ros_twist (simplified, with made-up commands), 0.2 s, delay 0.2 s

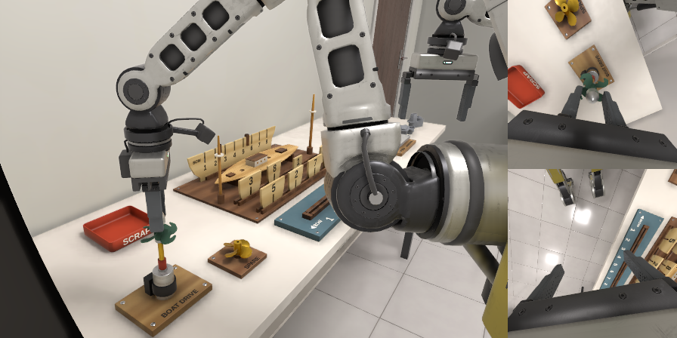R 403 17 1093, 0 0 -100, 0 100 0, 110. L 128 524 970, 0 0 -100, -97 -24 0, 37. Base. Camera -372 328 1265, 92 7 -38, 9 -100 1

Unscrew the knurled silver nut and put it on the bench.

right_twist: {linear: {x: 0.000, y: 0.000, z: 0.000}, angular: {x: 0.00, y: 0.00, z: 0.00}}
right_gripper: {position: 0.110}
left_twist: {linear: {x: 0.000, y: 0.000, z: 0.000}, angular: {x: 0.00, y: 0.00, z: 0.00}}
left_gripper: {position: 0.009}
cmd_vel: {linear: {x: 0.000, y: 0.000}, angular: {z: 0.00}}
